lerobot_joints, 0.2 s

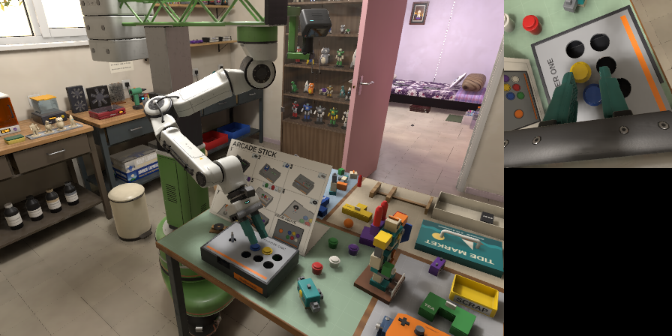R joints 136 74 -118 112 -120 33 5, 537 -365 98, 60 -20 -77, -31 -95 0, 30. Torso joints 514. Base. Camera 903 -1016 686, -46 78 -43, 86 50 -1
{"j1.pos": 135.9, "j2.pos": 73.8, "j3.pos": -117.9, "j4.pos": 111.9, "j5.pos": -119.9, "j6.pos": 32.6, "j7.pos": 4.8, "grip.pos": 32, "t1.pos": 513.6, "forward.pos": 0.0, "left.pos": 0.0, "turn_left.pos": 0.0}

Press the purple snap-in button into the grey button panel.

{"j1.pos": 126.3, "j2.pos": 79.0, "j3.pos": -119.0, "j4.pos": 106.6, "j5.pos": -104.5, "j6.pos": 27.2, "j7.pos": -8.5, "grip.pos": 42, "t1.pos": 513.5, "forward.pos": 0.0, "left.pos": 0.0, "turn_left.pos": 0.0}
